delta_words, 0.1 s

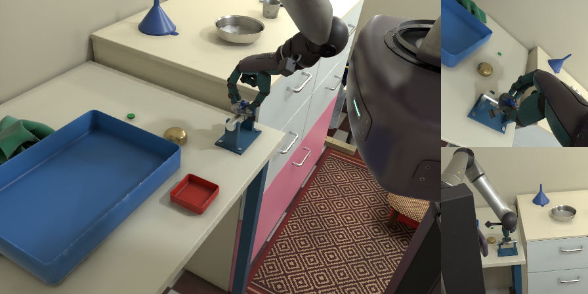R 89 487 808, -14 99 8, -85 -16 50, 26, tips 15 26 124, 24 67 125, 6 67 126, -10 40 66, -21 39 59. Camera 1373, 4 61 79, 100 -7 0

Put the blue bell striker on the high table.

R right 0 close 10t500505500i500496500m500494499r500500500l500500500
